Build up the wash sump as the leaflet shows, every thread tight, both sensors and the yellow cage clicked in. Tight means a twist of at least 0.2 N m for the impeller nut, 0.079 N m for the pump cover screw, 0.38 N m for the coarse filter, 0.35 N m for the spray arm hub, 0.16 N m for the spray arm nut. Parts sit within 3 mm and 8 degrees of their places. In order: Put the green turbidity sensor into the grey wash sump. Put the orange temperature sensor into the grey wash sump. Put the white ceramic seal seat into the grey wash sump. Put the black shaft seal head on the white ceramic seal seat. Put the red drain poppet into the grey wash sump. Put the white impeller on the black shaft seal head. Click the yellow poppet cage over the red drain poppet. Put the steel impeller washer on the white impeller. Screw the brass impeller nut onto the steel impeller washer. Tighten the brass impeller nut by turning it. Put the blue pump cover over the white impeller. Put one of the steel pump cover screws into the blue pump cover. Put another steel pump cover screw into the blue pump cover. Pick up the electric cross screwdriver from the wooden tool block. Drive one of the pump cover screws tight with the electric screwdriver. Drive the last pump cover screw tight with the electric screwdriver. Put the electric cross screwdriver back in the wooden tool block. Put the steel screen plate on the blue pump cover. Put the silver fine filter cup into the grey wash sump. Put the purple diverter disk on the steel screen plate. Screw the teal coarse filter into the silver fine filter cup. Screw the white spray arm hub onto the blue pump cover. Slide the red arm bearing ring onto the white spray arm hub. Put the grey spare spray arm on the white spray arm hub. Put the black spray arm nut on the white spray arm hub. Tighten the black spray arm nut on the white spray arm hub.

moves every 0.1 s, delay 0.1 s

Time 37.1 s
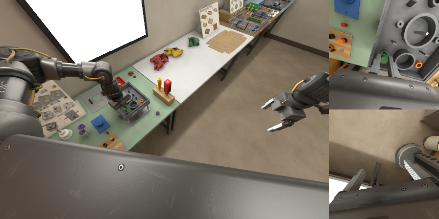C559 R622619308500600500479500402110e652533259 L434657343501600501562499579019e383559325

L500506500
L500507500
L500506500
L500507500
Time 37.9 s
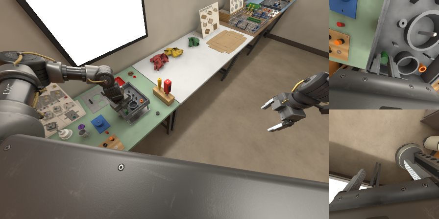C559 R622619308500600500479500402110e652533259 L434663344501600500562499579019e384563326

hold
hold
hold
L499505500e503498502
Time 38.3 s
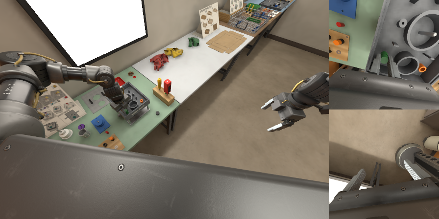C559 R621619308500600500479500402110e652533260 L434663344501600501562499579019e384563326

L499502500e503497502
L499500500e502499501
L499497500
hold
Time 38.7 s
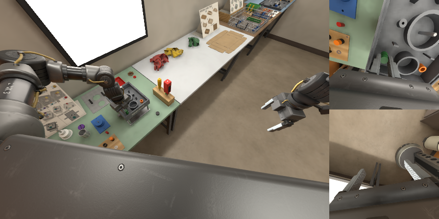C559 R622620308500600500479500402110e652533259 L434663344501600501562499579019e384562326

hold
hold
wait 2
L500498500500500501511
L500500500
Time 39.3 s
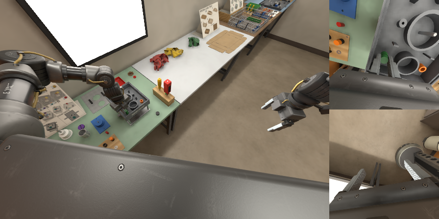C559 R622619308500600500479500402110e652533259 L434663343501600501562499579019e384562325

hold
L500498499
L500491500
L498483498
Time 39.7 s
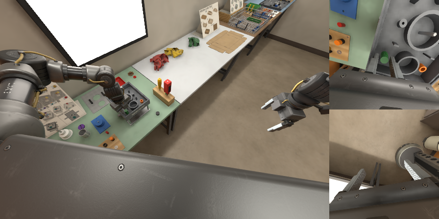C559 R622619308500600500479500402110e652533259 L434663343500600501562500579030e385562326

L493478489
L487476478
L480477468
L476483462
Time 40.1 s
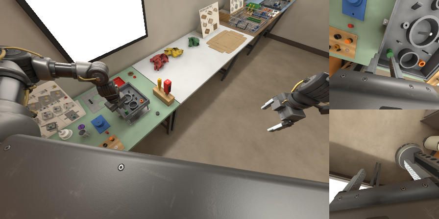C559 R622620308500600500479500402110e652533259 L430654338500600501562499579030e380557323

L475499460
L476515461499500500500
L478527464e480514478
L479533466
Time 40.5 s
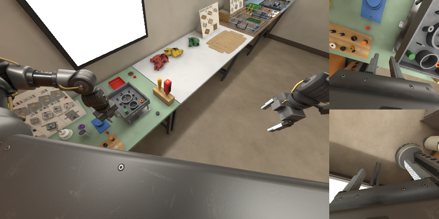C559 R622619308500600500479500402110e652533260 L420655322500600501562500579030e368557313

L480534467
L480534468
L481532470
L484530475
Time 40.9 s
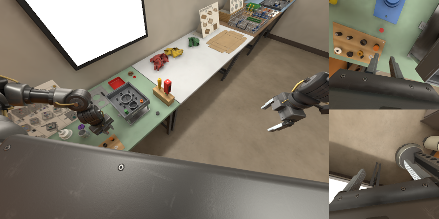C559 R622619308500600500479500402110e652533259 L412669309500600500562500579030e361565304

L490526484
L496522494
L500514499
L501506500
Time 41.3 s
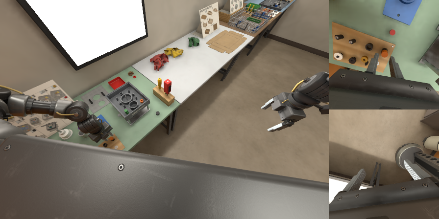C559 R622619308500600500479500402110e652533259 L409679303500600500562500579030e359570299

L501502500
hold
hold
hold
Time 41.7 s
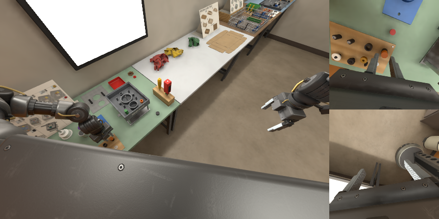C559 R622619308500600500479500402110e652533259 L409680303500600500562500579030e359571299

hold
L500508501
L500515501
L500518500e506508505
L500515500
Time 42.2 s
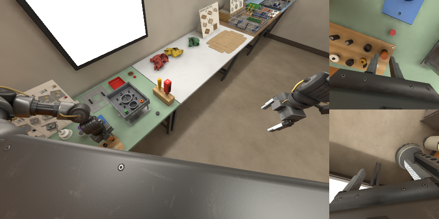C559 R622619308500600500479500402110e652533259 L409683303500600500562500579030e360573299

L500509500
hold
hold
hold
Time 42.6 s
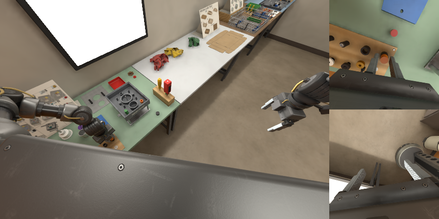C559 R622619308500600500479500402110e652533259 L409687303500600500562500579030e362575300

L500500500500500500469
hold
hold
hold
hold
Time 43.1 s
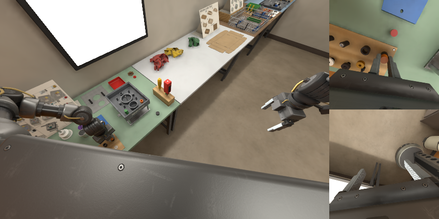C559 R622619308500600500479500402110e652533259 L409687303500600500562500579019e362575300

hold
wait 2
L500486501
L502473503
L508464510
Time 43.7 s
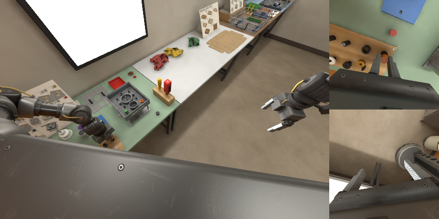C559 R622619308500600500479500402110e652533259 L409683303500600500562500579019e361574300

L515462519
L520458527
L523457530
L524456531e520474529
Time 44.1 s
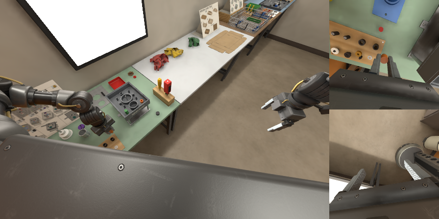C559 R622619308500600500479500402110e652533259 L415667312500600501562499579019e362567304

L524457532
L526462535
L529471538
L533484542
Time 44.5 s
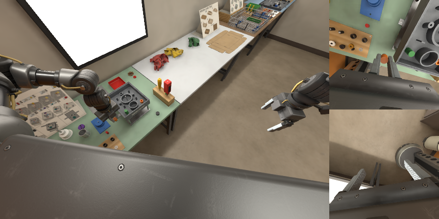C559 R622619308500600500479500402110e652533260 L426651325500600500562500579019e370557315

L535495545
L535502547e540497528
L535504547
L535505546
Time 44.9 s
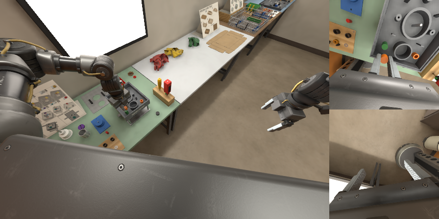C559 R622619308500600500479500402110e652533259 L439649344500600500562501579019e385554327

L535505545
L533505543
L529507539
L519513526
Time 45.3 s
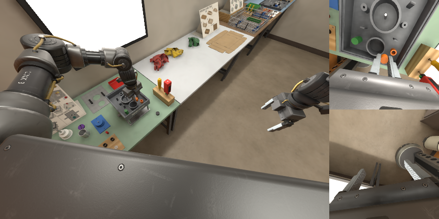C559 R622619308500600500479500402110e652533259 L454652362500600499562501579019e403556336

L508518512
L501516503
L499509500
L499504499
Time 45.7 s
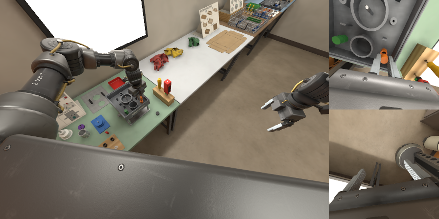C559 R622619308500600500479500402110e652533259 L457657367500600500562500579019e412560338

hold
hold
hold
hold
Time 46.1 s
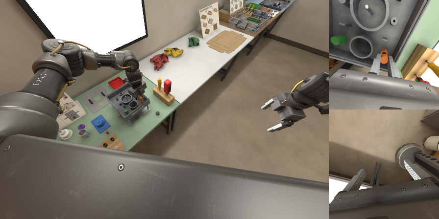C559 R622620308500600500479500402110e652533259 L457658367500600500562500579019e412560338

hold
hold
hold
hold
L500502500
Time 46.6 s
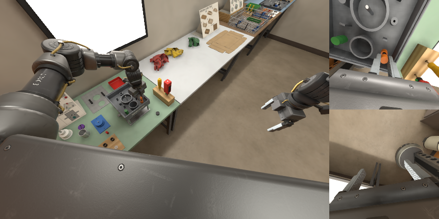C559 R622619308500600500479500402110e652533259 L457658367500600500562500579019e412560338

L500504500
L499506499
L499506500
L500508500
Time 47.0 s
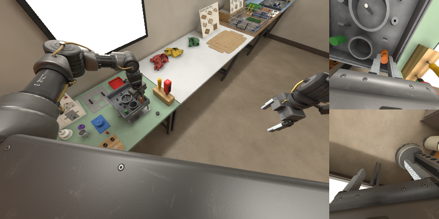C559 R622619308500600500479500402110e652533259 L457660367500600500562500579019e412561338

L501509500
L500511499
L499511500
L499509500
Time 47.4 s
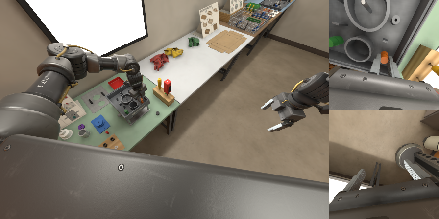C559 R622619308500600500479500402110e652533259 L457663367500600500562500579019e413564338

hold
hold
hold
L500505500
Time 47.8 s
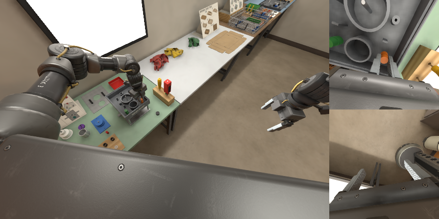C559 R622620308500600500479500402110e652533260 L457663368500600501562500579019e413564339

L500502500e500497500
L500499500
L500497500
hold
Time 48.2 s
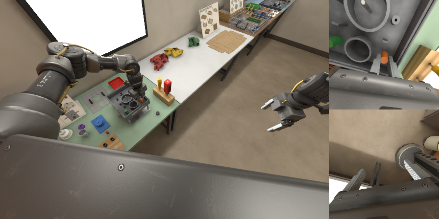C559 R622619308500600500479500402110e652533259 L457663367500600500562500579019e413563338

hold
L500498500500500500510
L500499500500500500507
L500500500
L499499499
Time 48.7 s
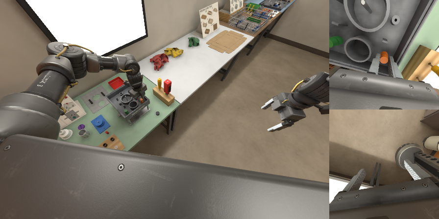C559 R622619308500600500479500402110e652533259 L457663367500600501562500579029e413563338

L499492499
L500485500
L500488500
L500495499
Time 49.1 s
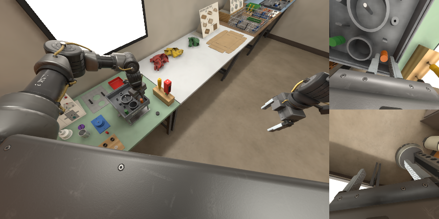C559 R622619308500600500479500402110e652533259 L457660367500600500562500579026e412561338

L500499499
hold
hold
L497489497500500500511
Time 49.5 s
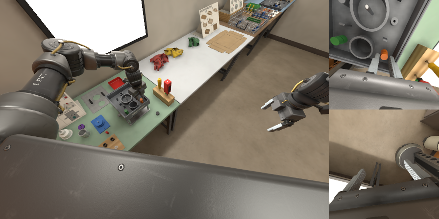C559 R622619308500600500479500402110e652533259 L457659367500600500562500579026e412560338

L492479492
L480478480
L468483469
L461486462
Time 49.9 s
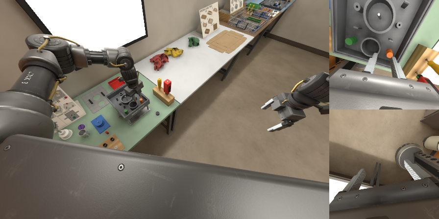C559 R621620308500600500479500402110e652533259 L451652361500600501562500579037e405556337

L460486461e454488479
L460487460e455488476
L461488459499500500500
L464493457
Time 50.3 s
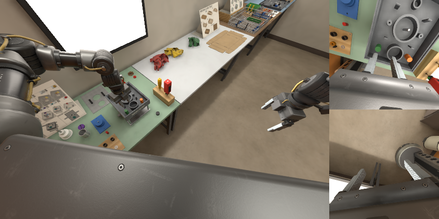C559 R622619308500600500479500402110e653533259 L436646346500600501562499579037e387552328

L466501455
L469510452
L474517452
L477522452e476513474
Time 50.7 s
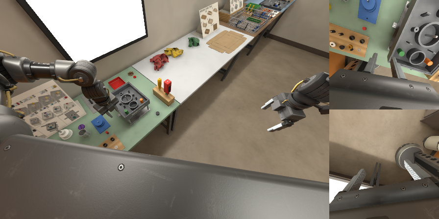C559 R622619308500600500479500402110e652533259 L422647327500600501562500579037e370553316

L479523453
L480523452
L480523452
L479524451
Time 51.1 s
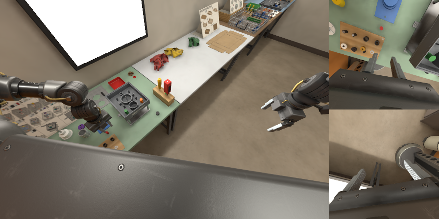C559 R622620308500600500479500402110e652533259 L414657307500600500562500579037e361559304

L479524452
L479523452
L479523452
L480523452
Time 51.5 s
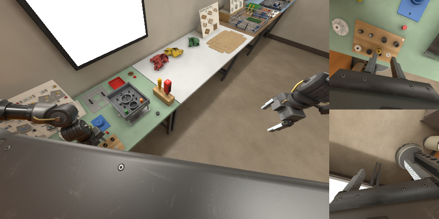C559 R622619308500600500479500402110e652533259 L405667288500600500562500579037e352564289

L480523453
L480523455
L482522460
L488522474
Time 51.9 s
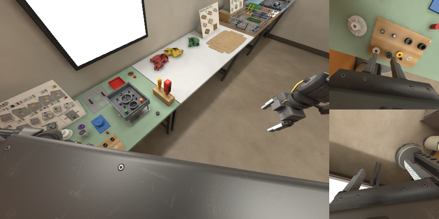C559 R622619308500600500479500402110e652533259 L398675271499600500562501579037e346565274

L494521490
L499515499
L501507501
L501503500
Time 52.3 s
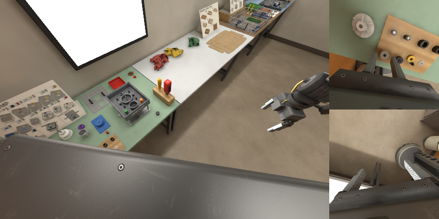C559 R622619308500600500479500402110e652533259 L395684264500600500562500579037e346568272

hold
hold
hold
hold
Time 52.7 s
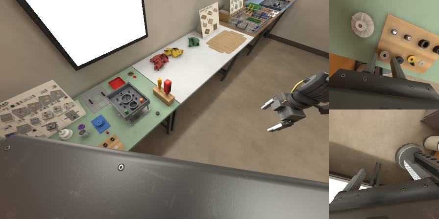C559 R622619308500600500479500402110e652533260 L395684264500600500562500579037e346569272

L501509501
L501517501e504514503
L501514500e504513501
Le501504500
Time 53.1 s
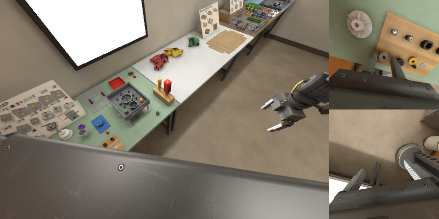C559 R622619308500600500479500402110e652533259 L395688264500600500562500579037e347572273

hold
hold
hold
L500500501500500500462
hold
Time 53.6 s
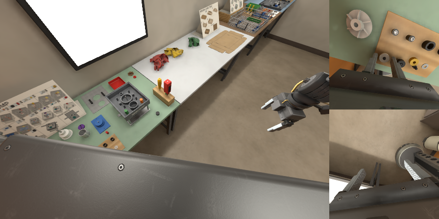C559 R622620308500600500479500402110e652533259 L395689264500600500562500579037e347573273

L500500500
hold
hold
hold
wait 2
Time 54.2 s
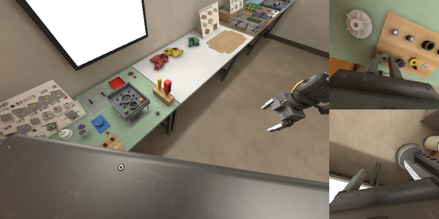C559 R622619308500600500479500402110e652533259 L395689264500600500562500579026e347573273

L501487502
L502474506
L507467520
L511467533
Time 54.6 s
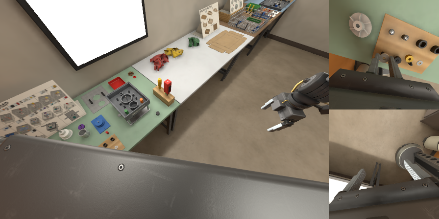C559 R622619308500600500479500402110e653533259 L396684265500600500562500579026e346569272

L514466542
L514466545499500500500
L514465546
L513465546
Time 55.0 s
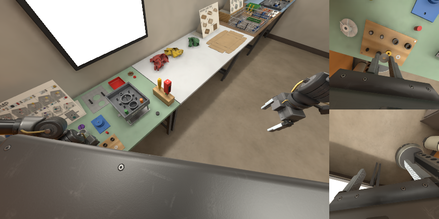C559 R622620308500600500479500402110e652533259 L401670281501600500562499579026e347565276

L513467548e515492536
L515471549
L517478552500500501500
L518485555
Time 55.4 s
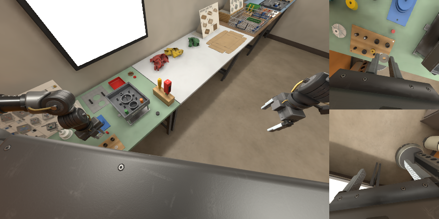C559 R622620308500600500479500402110e652533260 L407656303501600500562500579026e352562289

L518491557
L518494557e525496536
L518495556e527495535
L518496555e529489535
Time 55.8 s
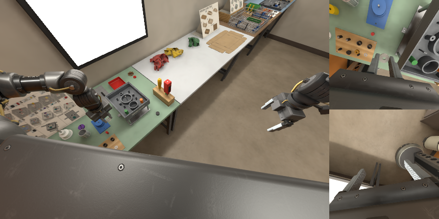C559 R622620308500600500479500402110e652533259 L414652323500600499562500579026e361561304

L518496556e530490533
L518495557e533493532
L518495556
L518496556
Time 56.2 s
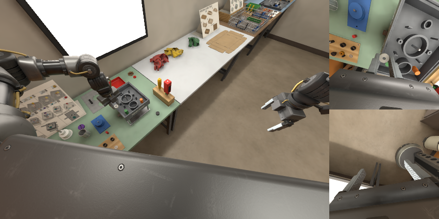C559 R622619308500600500479500402110e652533259 L422650348500600499562500579026e373557318

L517496554
L515498548
L510507532
L505516515
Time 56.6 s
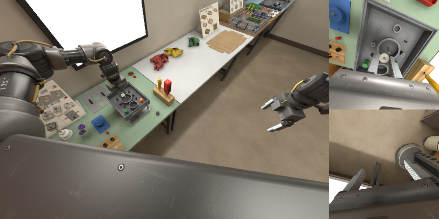C559 R622620308500600500479500402110e652533259 L429649369500600499562500579026e388557329

L500516503
L498510500
hold
L500501499
